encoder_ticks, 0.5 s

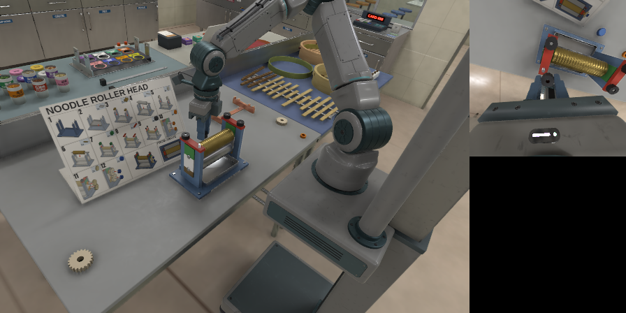R joints 28 45 76 120 -53 60 -125, 426 199 227, 0 0 -100, 35 -94 0, 25. Torso joints 595. Base. Camera -50 713 717, 44 -64 -63, -76 -64 12
2367,2561,2911,3416,1447,2729,629,25,595,0,0,2048

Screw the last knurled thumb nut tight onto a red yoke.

2339,2594,2897,3411,1409,2725,564,0,595,0,0,2048
